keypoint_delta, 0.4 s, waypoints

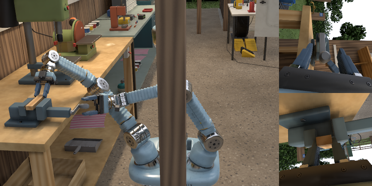R -513 629 1701, -12 62 -78, 99 0 -15, 33. L -295 684 1664, -77 -13 -62, 3 -98 17, 63. Camera 1636, -2 35 94, 100 4 0

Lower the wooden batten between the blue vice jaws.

R500500500533500495468500505 L494500502499500501499500501
